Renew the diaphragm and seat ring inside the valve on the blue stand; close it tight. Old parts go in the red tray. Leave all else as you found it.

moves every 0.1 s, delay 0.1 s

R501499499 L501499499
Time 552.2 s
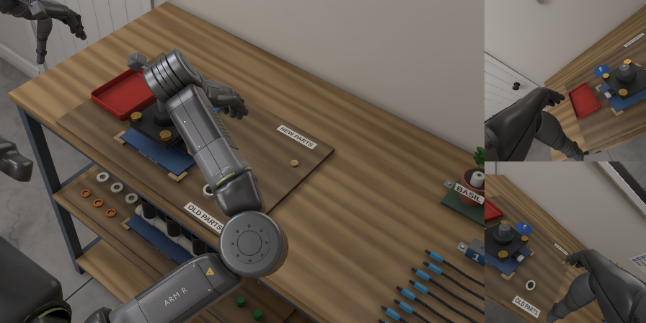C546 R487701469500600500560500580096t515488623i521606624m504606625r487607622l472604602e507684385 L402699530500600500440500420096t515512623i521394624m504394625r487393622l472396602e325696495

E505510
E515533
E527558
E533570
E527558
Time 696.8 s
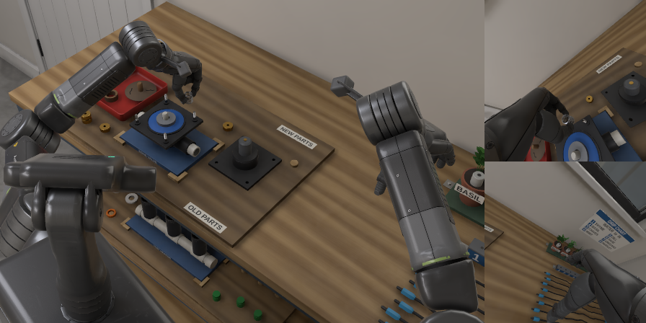C546 R569681420500600500577500564096t515488623i521606624m504606625r487607622l472604602e565665333 L468727522500600500436500423007t515468624i515437626m506456563r490459556l478458551e389715474

L476500487
L490500493500501500500
hold
hold
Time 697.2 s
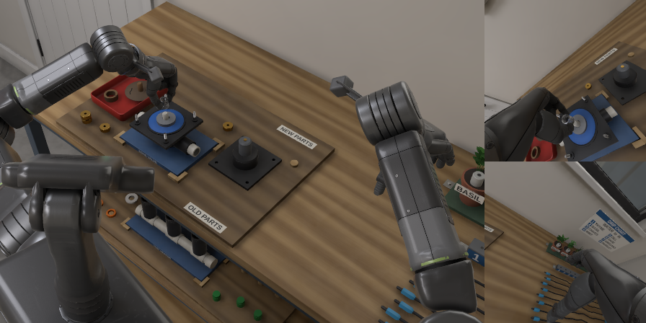C546 R569681420500600500577500564096t515488623i521606624m504606625r487607622l472604602e565665333 L457727517500600500436500423007t515468624i515437626m506455563r490457555l478458551e374704468

hold
L500504498
L500510498e498505498
L500514498e500512498
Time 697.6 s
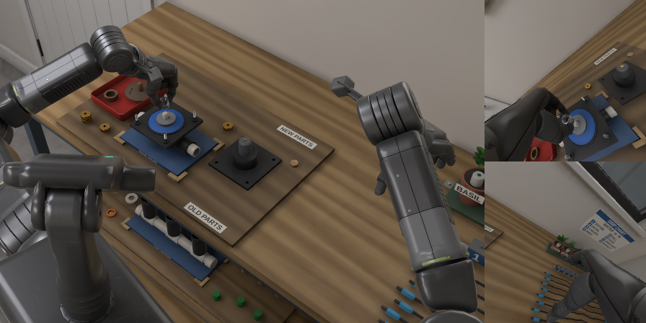C546 R569681420500600500577500564096t515488623i521606624m504606625r487607622l472604602e565665333 L457727517500600500436500423007t515468624i515437626m506455563r490457555l478458551e373703467

L499514499e501515498
L499513499e500512498
L500511499
L500506499
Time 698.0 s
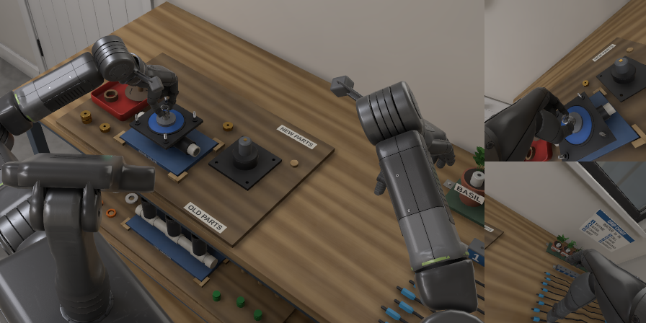C546 R569681420500600500577500564096t515488623i521606624m504606625r487607622l472604602e565666333 L457734517500600500436500424007t515468624i515437626m506455563r490457555l478458551e373709466

hold
hold
hold
L500499498500499500500t500493498i501507498
Lt500498500i500502500
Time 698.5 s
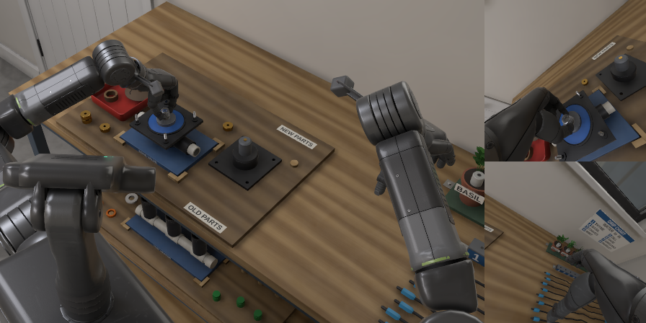C546 R569681420500600500577500564096t515488623i521606624m504606625r487607622l472604602e565665333 L457735517500600500436500423007t515468624i515437626m506455563r490457555l478458551e373709466

L501498498500499500500t500501500i500499500
L501498499t500501500i500499500
Lt500502500i500498500
L500497499t500502500i500498500
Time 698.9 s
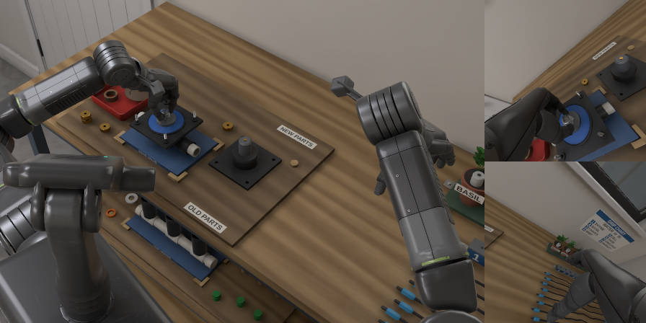C546 R569681420500600500577500564096t515488623i521606624m504606625r487607622l472604602e565665333 L457735517500600500437500423009t515469624i515436626m506455563r490457555l478458551e373709466

L499491499t500505500i500495500m500500502r500501501l500501501
L501484498t500511500i500490500m500502504r500501502
L509482495m500501507r500502506l501502505e512502507
L519485492m500501507r500501504l501501504
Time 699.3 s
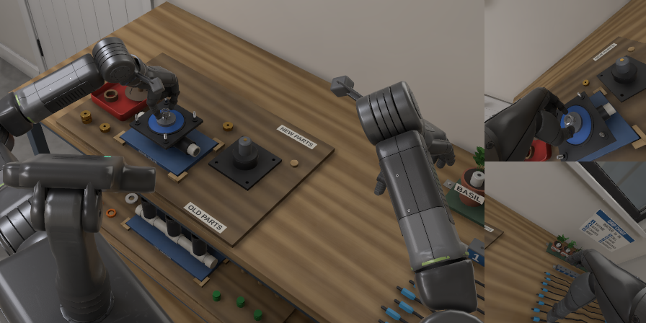C546 R569681420500600500577500564096t515488623i521606624m504606625r487607622l472604602e565665333 L458732517500600500437500423021t515477625i515428626m506457566r490458557l478459552e374708467

L532491487m500499506r500501506l501502504
L545497483m500499504r500501505l501501504
L555501479l500500504
L559503477
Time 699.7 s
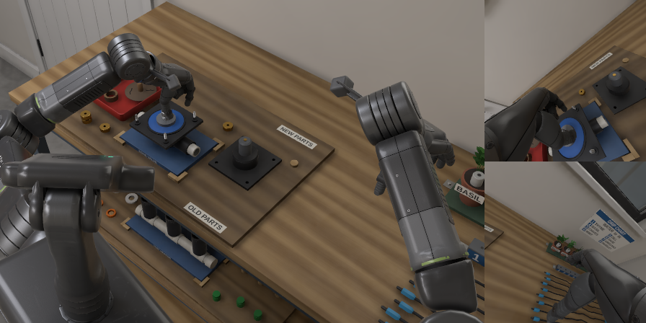C546 R569681420500600500577500564096t515488623i521606624m504606625r487607622l472604602e565665333 L469729512500600500437500423026t515481624i515424626m506456573r490460564l479461557e386715472

L558505477m500500501r500500501
L557508477
L551508480
L543507483
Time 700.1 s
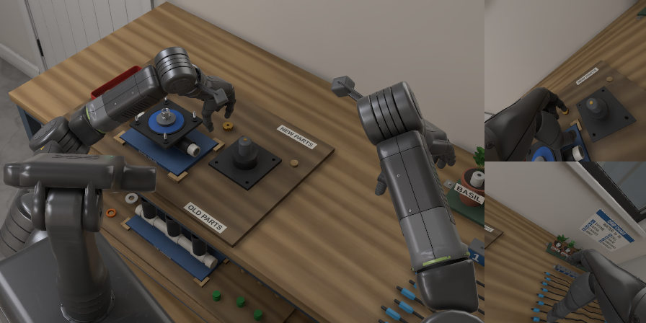C546 R569681420500600500577500564096t515488623i521606624m504606625r487607622l472604602e565665333 L492731504500600500437500423027t515481624i515424626m506456574r490460566l478461560e409723476

L528504488
L513501493
hold
hold
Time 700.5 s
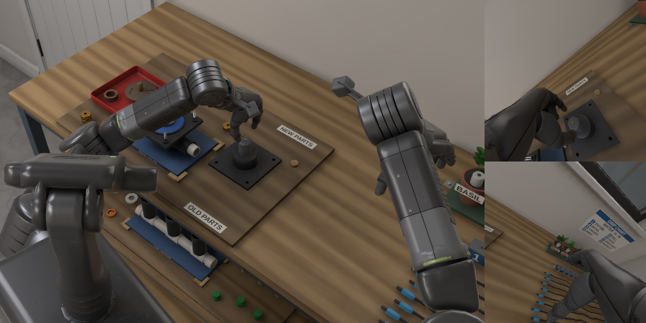C546 R569681420500600500577500564096t515488623i521606624m504606625r487607622l472604602e565665333 L505734499500600500437500423027t515481624i515424626m506456574r490460566l478461560e422726476

L499499499500501500500
L500499499
hold
L500499499
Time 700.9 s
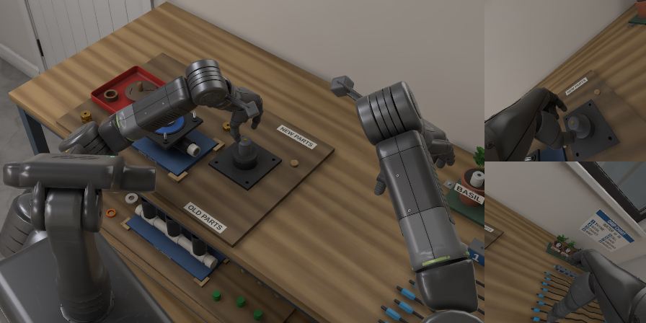C546 R569681420500600500577500564096t515488623i521606624m504606625r487607622l472604602e565665333 L504734500500600500436500423027t515481624i515424626m506456574r490460566l478461560e421726476

L499504499
L498511500
L498517500
L499520500
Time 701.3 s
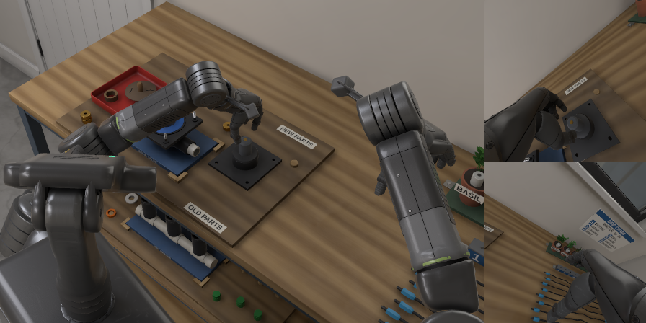C546 R569681420500600500577500564096t515488623i521606624m504606625r487607622l472604602e565665333 L504737500500600500436500423027t515481624i515424626m506456574r490460566l478461560e420728475

L500517499
L500513499
L500506498
hold
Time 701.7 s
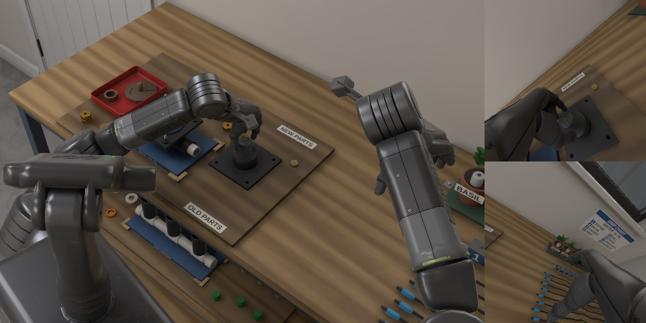C546 R569681420500600500577500564096t515488623i521606624m504606625r487607622l472604602e565665333 L504743500500600500436500423027t515481624i515424626m506456574r490460566l478461560e418730474

hold
L500499499
hold
Lt500495500i500507499
hold
Lt500495500i500506500
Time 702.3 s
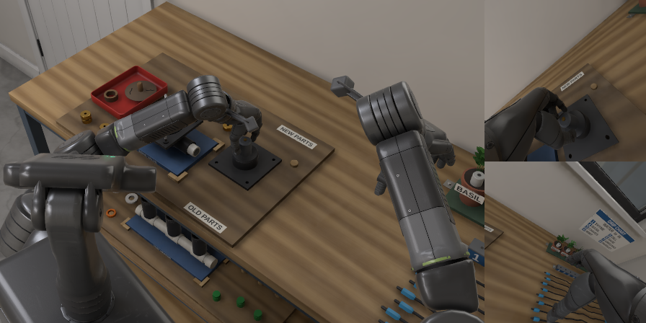C546 R569681420500600500577500564096t515488623i521606624m504606625r487607622l472604602e565665333 L504744500500600500436500423021t515478624i515429625m506456574r490460566l478461560e418730474

Lt500496500i500504500
Lt500496500i500504500
Lt500501500i500505500
Li500505500
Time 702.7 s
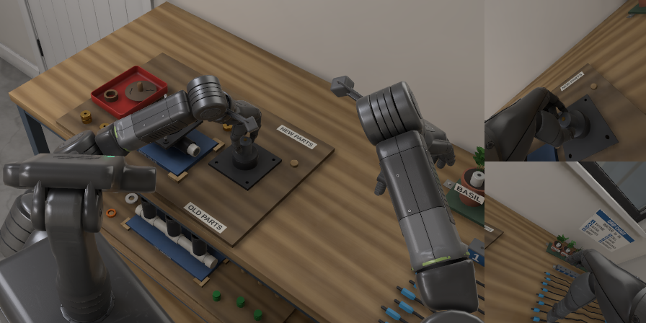C546 R569681420500600500577500564096t515488623i521606624m504606625r487607622l472604602e565665333 L504744500500600500436500423017t515477625i515433626m506456574r490460566l478461560e418730474

Lt500493499i500505499
Lt501484497i502512496m500500497r500500498l501500498
Lt502476493i503520492r500500497
L499496499t502476493i503521492m500500497r500500497l501499497
L500491499t502476493i504522492m500500497r500500497
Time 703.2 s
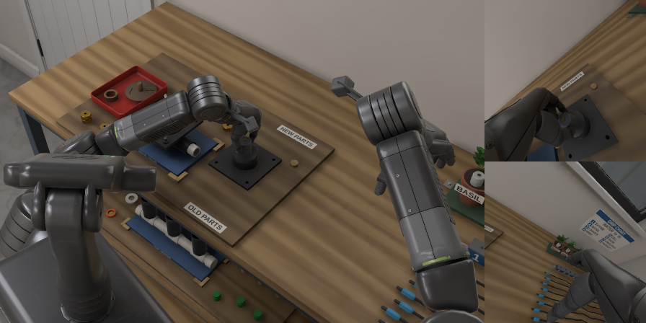C546 R569681420500600500577500564096t515488623i521606624m504606625r487607622l472604602e565665333 L504744500500600500436500423014t515474624i515435625m506456572r490460564l479461558e418730474

L499479499m500500497r500500497l501500498
L496465500m500500497r500500497l500500498
L488455502m500500497r500500497l500500498
L479451506
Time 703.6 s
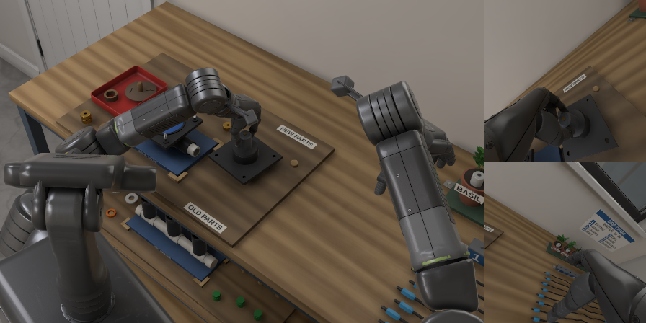C546 R569681420500600500577500564096t515488623i521606624m504606625r487607622l472604602e565665333 L503735500500600500436500423014t514474624i517435625m507456568r490460560l479460555e420726476

L469456510500499500500t504477493m500500497r500499497l500499498
L460463513
L454471515t505477493m500500497l500499498
L450478517
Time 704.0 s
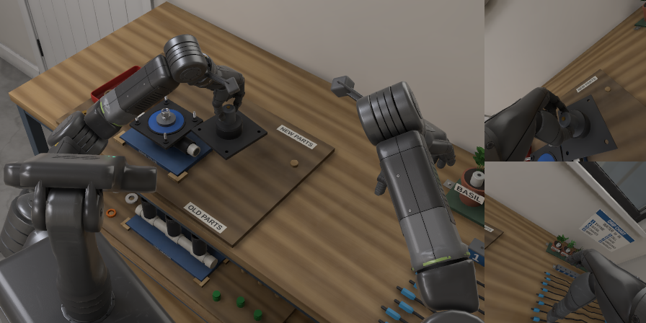C546 R569681420500600500577500564096t515488623i521606624m504606625r487607622l472604602e565665333 L493721504500600500437500423014t514474624i517435625m507456565r490459557l478459553e415720478

L449485518m500499498r500499499l500499499e454486496
L447490518
L451493516
L457496514500499500500i502522492r499498499
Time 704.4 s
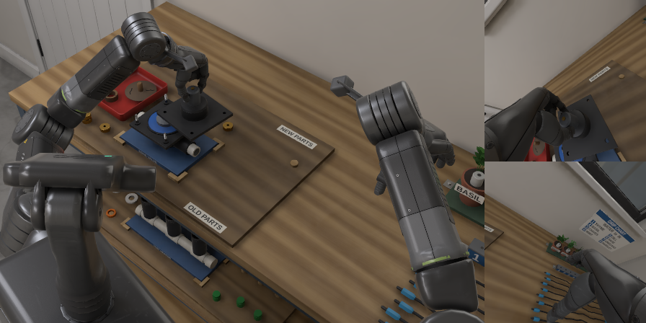C546 R569681420500600500577500564096t515488623i521606624m504606625r487607622l472604602e565665333 L472715512500600500437500423014t515474624i517435625m507455563r490458556l478458551e397714476

L467498511
L477499507
L488499503
hold
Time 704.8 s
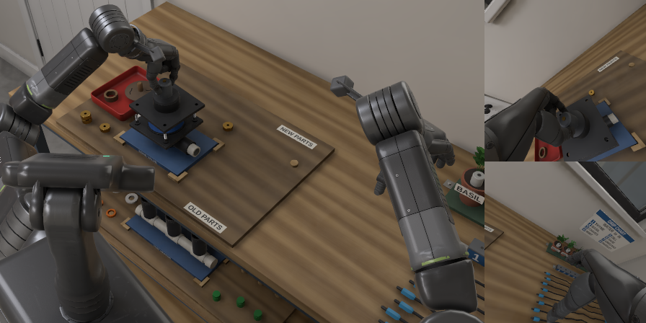C546 R569681420500600500577500564096t515488623i521606624m504606625r487607622l472604602e565665333 L458715517500600500437500422014t515474625i516435625m507455562r489457556l478458551e382709472

hold
hold
L500505498500497500500
L499513498500495500500t504476492
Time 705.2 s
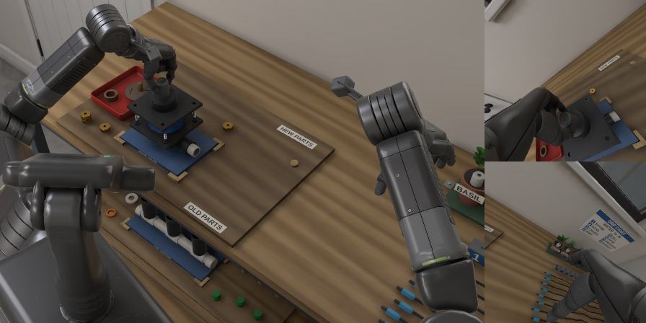C546 R569681420500600500577500564096t515488623i521606624m504606625r487607622l472604602e565665333 L457715517500600500437500422014t515474625i516435625m507455562r489457556l478458551e382709472

L499518498
L500517498501498500500
L500515499
L500514498
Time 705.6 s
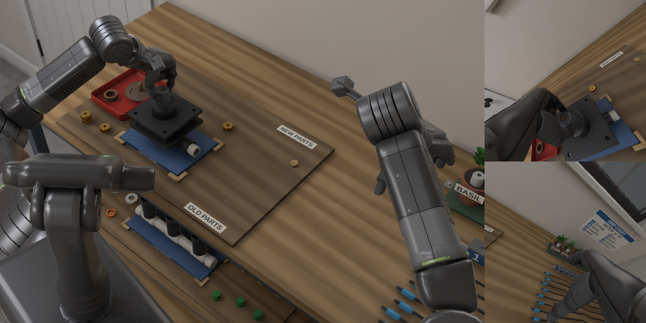C546 R569681420500600500577500564096t515488623i521606624m504606625r487607622l472604602e565665333 L457721517500600500441500419014t516473624i516435625m507455562r489457556l478458551e379709470

L500508498
Li503521493
hold
L500498499i503522492
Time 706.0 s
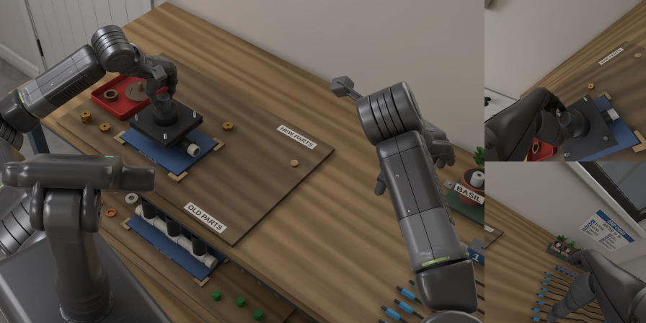C546 R569681420500600500577500564096t515488623i521606624m504606625r487607622l472604602e565665333 L457726517500600500441500419014t515473624i515434625m507455562r489457556l478458551e377709469

hold
L500498498t502488497i502512497
Lt501500500i501500500
Lt500501500i500499500
Lt500501500i500499500
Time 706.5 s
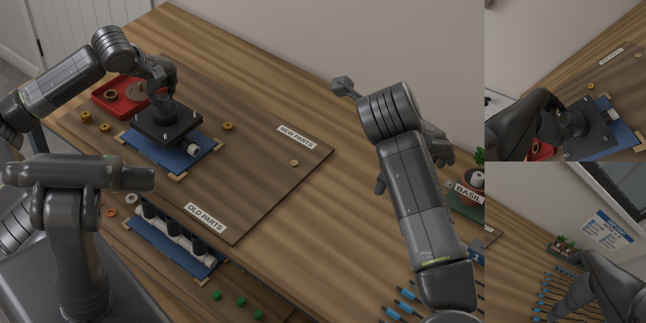C546 R569681420500600500577500564096t515488623i521606624m504606625r487607622l472604602e565665333 L457726517500600500441500419016t515475624i515433626m507455562r489457556l478458551e377709469

Lt500501500i500498500
L500499499t500502500i500498500
Lt500507500i500493500m500501504r500502504l501502502
Lt500506500m500502507l500501503
Lm500502508r500502507l501502505
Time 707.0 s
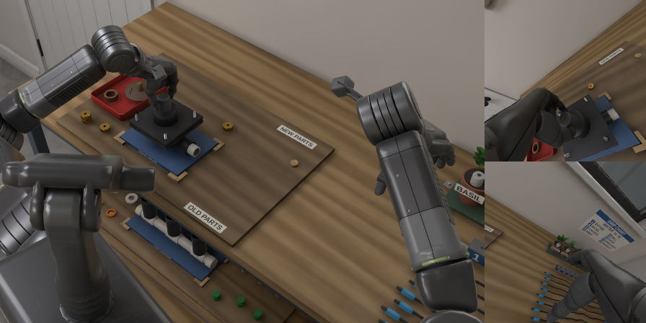C546 R569681420500600500577500564096t515488623i521606624m504606625r487607622l472604602e565665333 L457726517500600500441500419023t515479624i515427626m507456565r490458558l478459552e377710469

Lt500501500m500500506r500500504l500501503
Lm500499505r500500504
Ll500500502
L500492498r500500502
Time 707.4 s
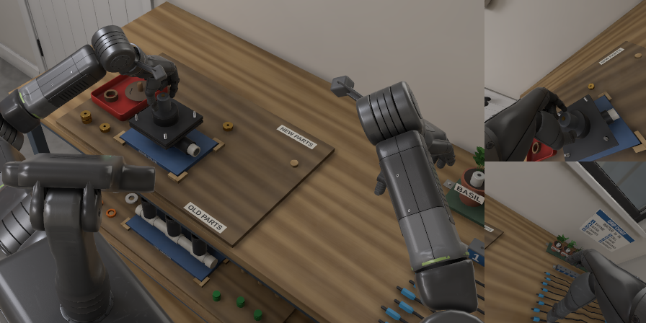C546 R569681420500600500577500564096t515488623i521606624m504606625r487607622l472604602e565665333 L457726517500600500441500419027t515482624i515425626m507457572r490459563l478460556e377710469

L500481498r500500502
L494478500501504500500l501500501
L486485503503510501500r500501501l501500501e490494495
L477495506505516502500e486507490
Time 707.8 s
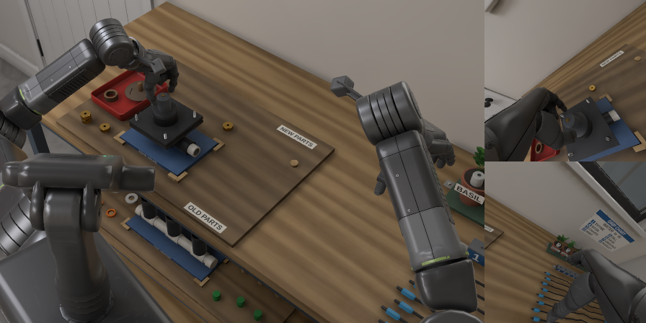C546 R569681420500600500577500564096t515488623i521606624m504606625r487607622l472604602e565665333 L457721517500600501440501420027t515482624i515425626m507456574r490459565l478460558e378708469

L470504508506522502500l500501501
L465512509507525502500
L460516511508528502500
L454520512510533503500
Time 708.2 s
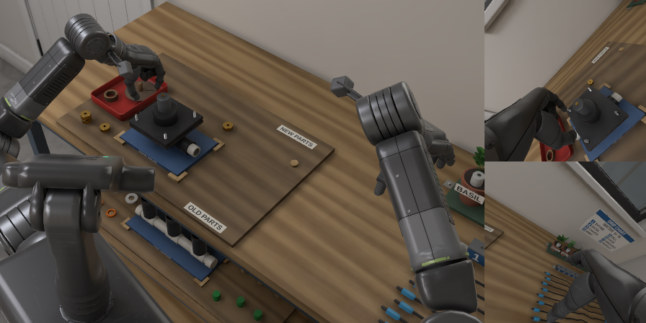C546 R569681420500600500577500564096t515488623i521606624m504606625r487607622l472604602e565665333 L446722521499600508421504439027t515482624i515425626m507456574r490460566l478461559e375717465

L449523514512537503500
L447526514512538503500
L447527515512539503500
L447528515512540504500
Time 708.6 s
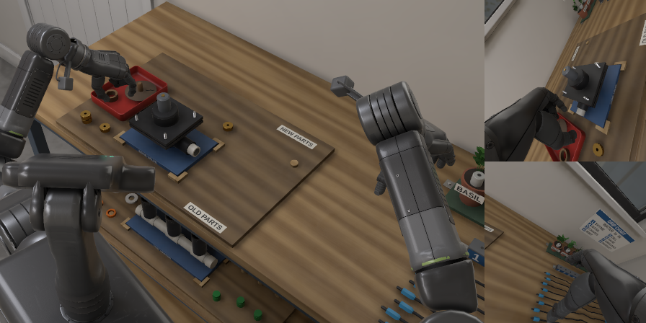C546 R569681420500600500577500564096t515488623i521606624m504606625r487607622l472604602e565665333 L427731527504597522402508482027t515482624i515425626m507456574r490460566l478461559e374730459

L450526515512537504500
L458522512510531503500
L470516508508523502500
L485508504505512502500
